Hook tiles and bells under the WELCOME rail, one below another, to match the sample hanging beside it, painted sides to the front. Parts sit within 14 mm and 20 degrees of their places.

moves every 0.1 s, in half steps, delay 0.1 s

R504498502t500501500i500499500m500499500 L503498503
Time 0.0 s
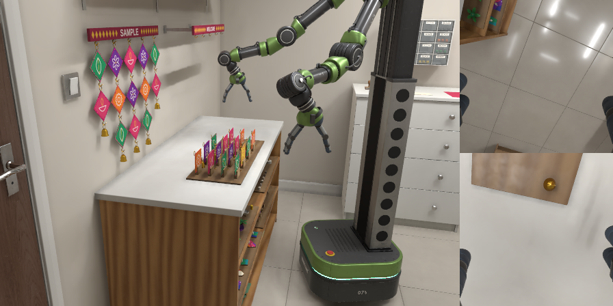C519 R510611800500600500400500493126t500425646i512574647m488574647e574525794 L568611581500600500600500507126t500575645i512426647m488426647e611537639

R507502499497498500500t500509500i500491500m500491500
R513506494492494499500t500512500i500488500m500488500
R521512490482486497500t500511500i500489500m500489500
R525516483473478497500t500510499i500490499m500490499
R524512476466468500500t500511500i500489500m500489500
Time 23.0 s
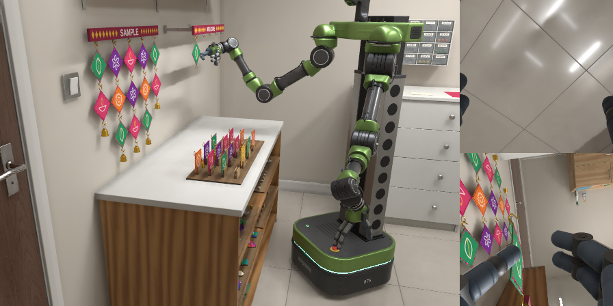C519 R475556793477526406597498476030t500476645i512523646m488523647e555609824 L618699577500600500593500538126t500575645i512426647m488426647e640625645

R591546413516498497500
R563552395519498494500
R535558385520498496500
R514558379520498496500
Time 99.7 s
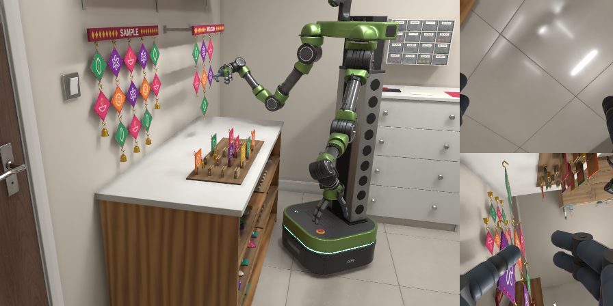C519 R492595854484531406598494482030t500476645i512523646m488523646e576633869 L607700623500600500593500537126t500575645i512426647m488426647e630625691

R561540384526500496500
R536540374526500496500
R518536365526500496500
R510534365526500496500
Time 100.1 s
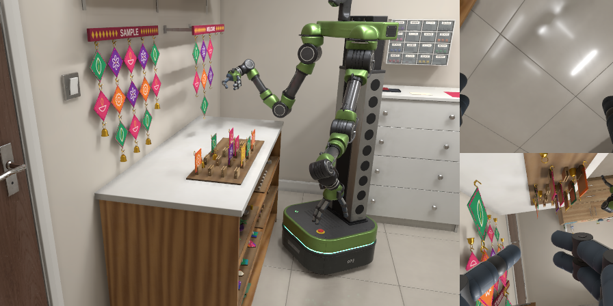C519 R502602835485545412598495480030t500476645i512523646m488524646e583639858 L607700623500600500593500537126t500575645i512426647m488426647e630625691

R507532362527500498500
R506532363527500498500
R507532362527500498500
R507532362526502496500
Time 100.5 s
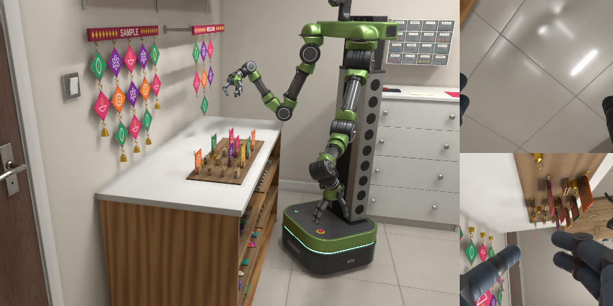C519 R503608812486558420598496480030t500476645i512523646m488524646e584640847 L607700623500600500593500537126t500575645i512426647m488426647e630625691

R507530362524502497500
R506532363524502497500
R506532363524502497500
R506532363526502496500
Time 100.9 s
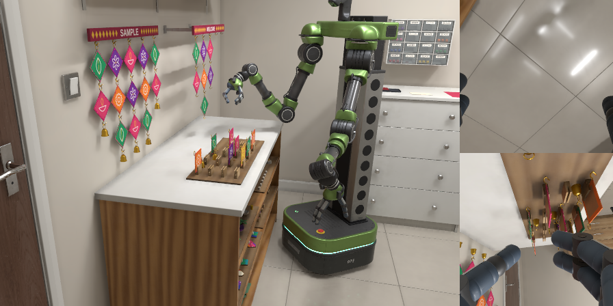C519 R503614789486570430598497478030t500476645i512523646m488524646e583639836 L607700623500600500593500537126t500575645i512426647m488426647e630625691

R506532363527502498500
R505534366527502498500
R504546383524500497500
R504556407524500497500
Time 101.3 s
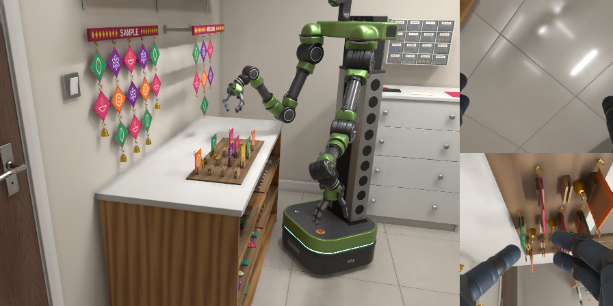C519 R504620766487580442597499477030t500476645i512523646m488524646e581636824 L607700623500600500593500537126t500575645i512426647m488426647e630625691

R503560442519500497500
R504552470513502499500
R503534492507502499500
R503518500
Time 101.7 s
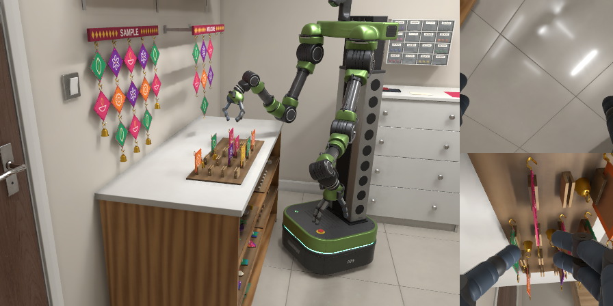C519 R504630756489586450597500477030t500476645i512523646m488524646e582635820 L607700623500600500593500537126t500575645i512426647m488426647e630625691

hold
R500500503
hold
hold
hold
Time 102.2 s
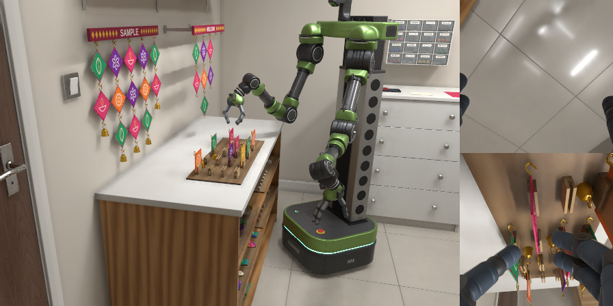C519 R504631756488587451597500476030t500476645i512523646m488524646e582635820 L607700623500600500593500537126t500575645i512426647m488426647e630625691

hold
R501498504
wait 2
R500510503t500505500i500495500m500496500
R500522503
R500538503i500495500m500496500
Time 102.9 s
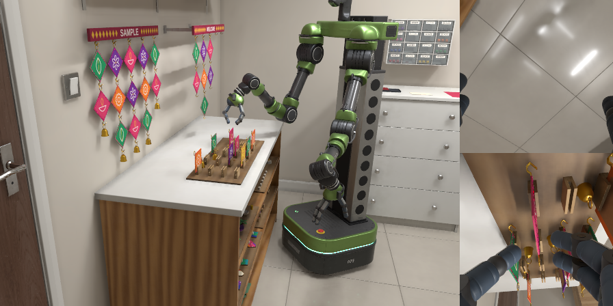C519 R504632756489587451597500476025t500479645i512520647m488521646e583636821 L607700623500600500593500537126t500575645i512426647m488426647e630625691

R501550504t500505500i500495500m500496500
R501558504t500505500i500495500m500496500
R501558504t500505500i500495500m500496500
R501552504t500505500i500495500m500496500
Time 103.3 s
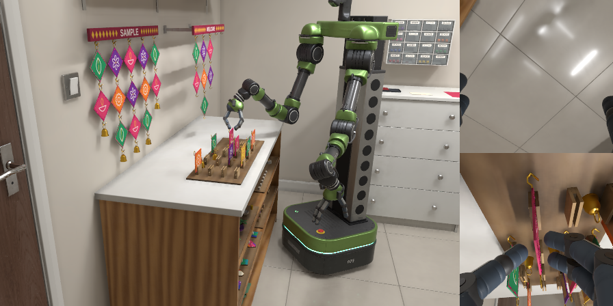C519 R504641756489587451597500477014t500485645i512514647m488517646e587638824 L607700623500600500593500537126t500575645i512426647m488426647e630625691

R503542503t500505500i500495500m500496500
R501526502t500505500i500495500m500496500
R501512502t500505500i500495500m500496500
Rt500505500i500495500m500496500
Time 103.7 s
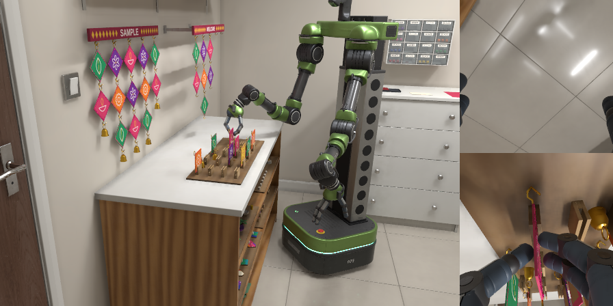C519 R504647756489587451597500476004t500490645i512509647m488512646e589639825 L607700623500600500593500537126t500575645i512426647m488426647e630625691

Rt500505500i500495500m500495500
Rt500499500i500499500m500495500
R500496503i500500499m500495500
R500482503t500504498i500496498m500499499
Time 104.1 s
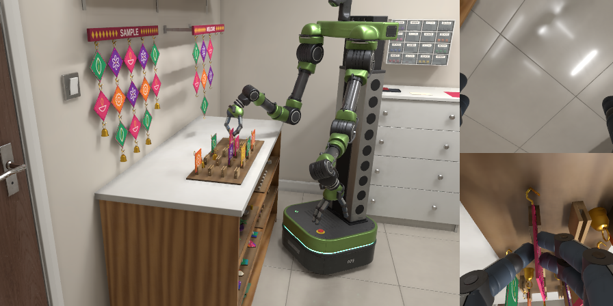C519 R504647756488587451597500476001t500490646i512508647m488508647e589639825 L607700623500600500593500537126t500575645i512426647m488426647e630625691

R500464503t500511496i500492497m500497498
R501432502t500515494i500489496m500494497
R501404502t500514494i500489496m500491496
R501378502i500488495
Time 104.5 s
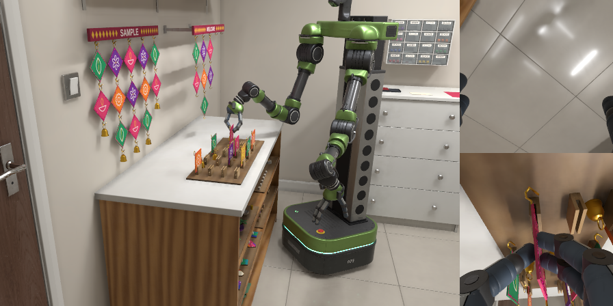C519 R504638756488587451597500476000t500494645i512507647m488509647e585637823 L607700623500600500593500537126t500575645i512426647m488426647e630625691

R501364504
R500360518498498501500m500490495
R499368538496498501500
R495402576487500503500
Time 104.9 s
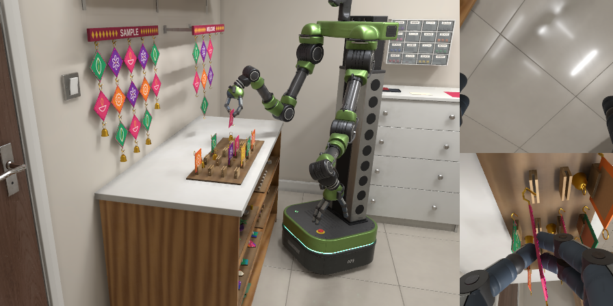C519 R504616758488586451597500477000t500494645i512507647m488509646e575631816 L607700623500600500593500537126t500575645i512426647m488426647e630625691

R492442610477500504500
R490478638471500506500
R491496648468500506500
R491504651467500508500
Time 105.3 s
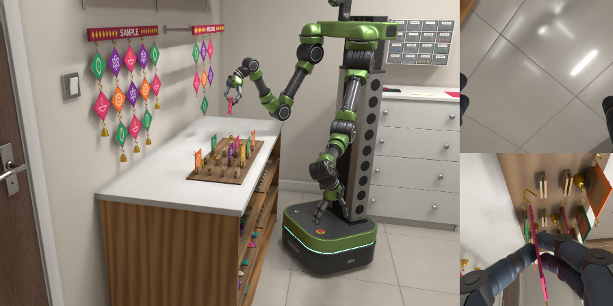C519 R502608778485578439597500477000t500494645i512507647m488509646e575634828 L607700623500600500593500537126t500575645i512426647m488426647e630625691

R489506650468500506500
R489508650470500508500
R489508650470500508500
R491508651470500508500
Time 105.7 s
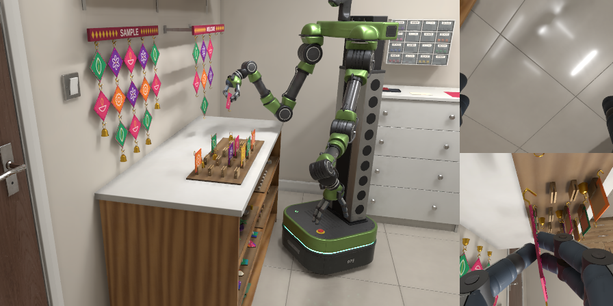C519 R500609802483565426597500477000t500494645i512507647m488509646e583639843 L607700623500600500593500537126t500575645i512426647m488426647e630625691

R489508650468500506500
R487510649467500508500
R480514645467500508500
R464524632467500508500
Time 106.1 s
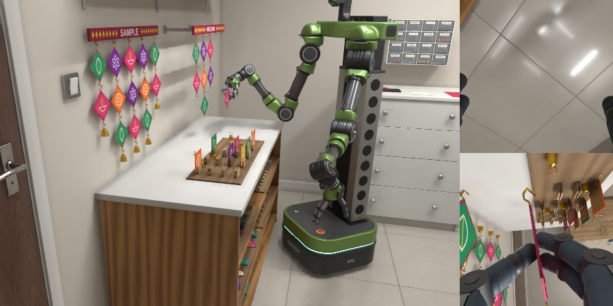C519 R498611827480549415597500477000t500494645i512507647m488509646e588641853 L607700623500600500593500537126t500575645i512426647m488426647e630625691

R448532614468500509500
R432542586470500508500
R423548561472500508500
R429544538478500506500
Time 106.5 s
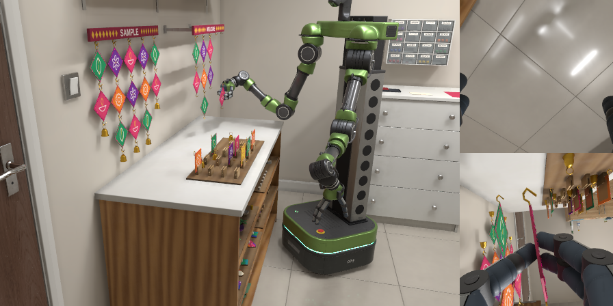C519 R487617843479533408598500478000t500494645i512507647m488509646e586639859 L607700623500600500593500537126t500575645i512426647m488426647e630625691

R445536522485502505500
R467520510491502502500
hold
hold
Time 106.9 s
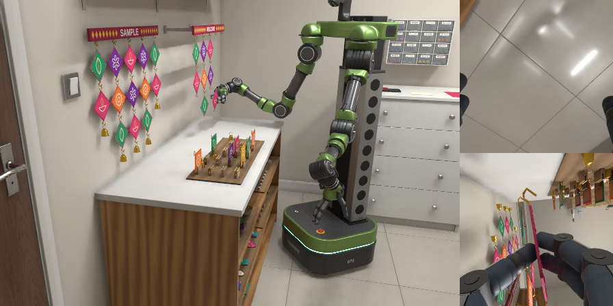C519 R480621845478525406597500478000t500494645i512507647m488509646e583638861 L607700623500600500593500537126t500575645i512426647m488426647e630625691

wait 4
R503500500
R504500499
hold
hold
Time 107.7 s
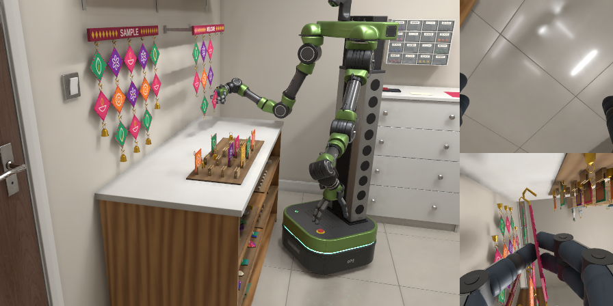C519 R480622845478526406597500477000t500494645i512507647m488509646e583638861 L607700623500600500593500537126t500575645i512426647m488426647e630625691

hold
R488498508501492492500
R475496514500486484500
R465496517498486486500
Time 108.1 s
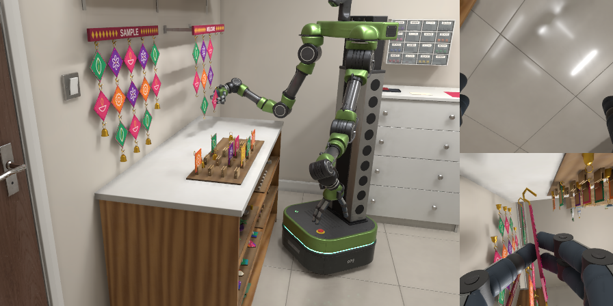C519 R478621846482526405598496481000t500494645i512507647m488509646e579636862 L607700623500600500593500537126t500575645i512426647m488426647e630625691

R468500515
R478504508
R488508505
R493512504
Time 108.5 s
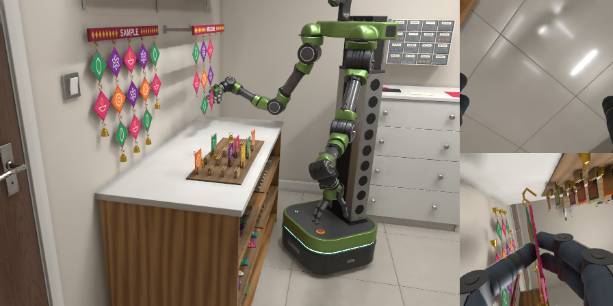C519 R474622847487526404598493484000t500494645i512507647m488509646e574633865 L607700623500600500593500537126t500575645i512426647m488426647e630625691

R493514504
R494510502
hold
hold
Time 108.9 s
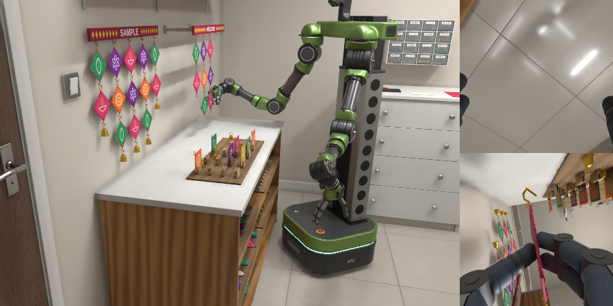C519 R473624848487526404598493484000t500494645i512507647m488509646e573633865 L607700623500600500593500537126t500575645i512426647m488426647e630625691

hold
Rt500509496i500491496m500492497
R501500502t500503499i500497499m500497499
Rt500499500i500501500m500501500
R503502503t500498500i500502500m500502500
R505504515t500497500i500503500m500503500
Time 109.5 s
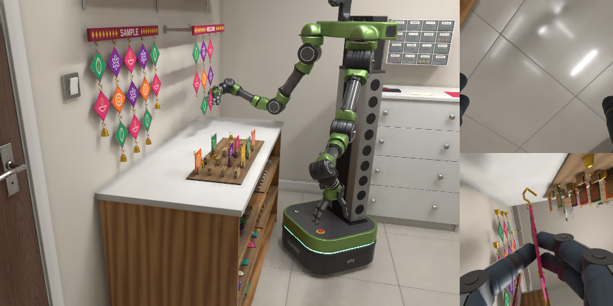C519 R473624848487526404598493484000t500492646i512509647m488510647e573633865 L607700623500600500593500537126t500575645i512426647m488426647e630625691

R509510532t500496500i500504500m500504500
R517518557t500487500i500512500m500512500
R529524570t500486500i500513499m500512500
R558524555m500509500
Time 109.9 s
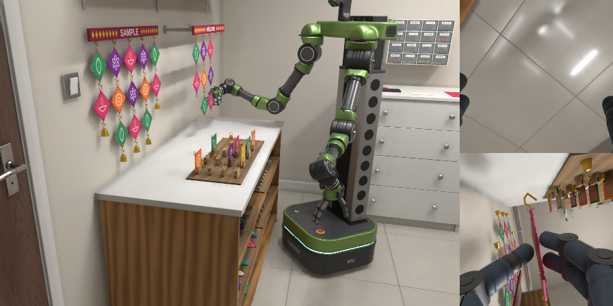C519 R474626853486526404598493484015t500484646i512516647m488517646e574632867 L607700623500600500593500537126t500575645i512426647m488426647e630625691

R589516526502500499500m500504500
R610494487504500499500
R615472456509500498500
R603452427513500499500
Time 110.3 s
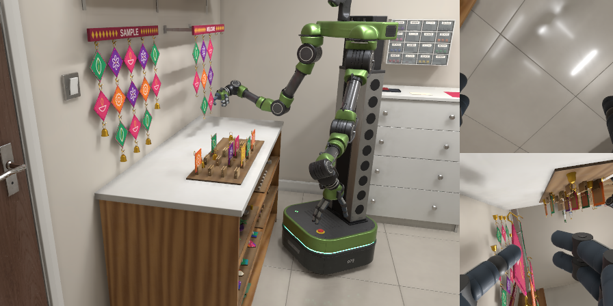C519 R488628857486528405598492483030t500476646i512523646m488523647e586638864 L607699623500600500593500537126t500575645i512426647m488426647e630625691

R585446405516500500500
R558456384517500498500
R535474369517500498500
R517488361517500498500
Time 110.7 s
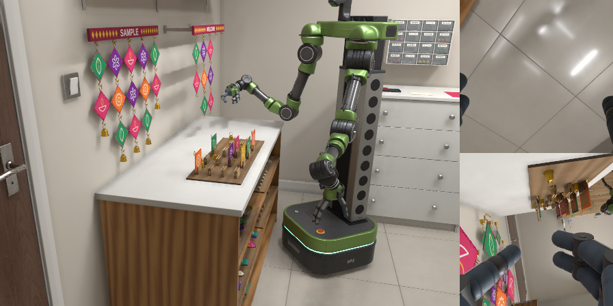C519 R501621841486537408598493482030t500476646i512523646m488523647e595642855 L607700623500600500593500537126t500575645i512426647m488426647e630625691

R509496357517500498500
R505498356517500498500
R505498356517500498500
R503498357517500498500
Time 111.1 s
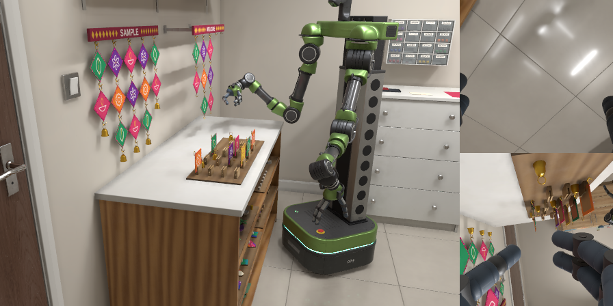C519 R502621817486546412598494481030t500476646i512523646m488523647e597643849 L607700623500600500593500537126t500575645i512426647m488426647e630625691

R503498357517500498500
R503498357516502500500
R503498357516502500500
R505500356517502498500
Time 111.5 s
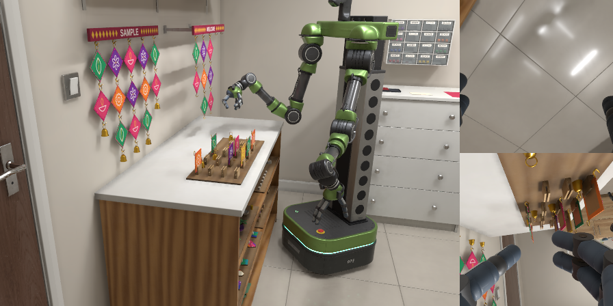C519 R502621793486555418598495480030t500476646i512523646m488523647e594643842 L607700623500600500593500537126t500575645i512426647m488426647e630625691

R505498356517500498500
R505500356517500498500
R503498357517500498500
R503498357517502498500
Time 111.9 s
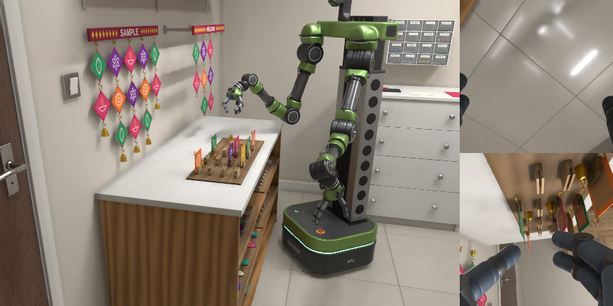C519 R503621769487563424598496480030t500476646i512523646m488523647e588640832 L607700623500600500593500537126t500575645i512426647m488426647e630625691

R503498357517502498500
R503498357517502498500
R503498357517500498500
R503498357516500500500
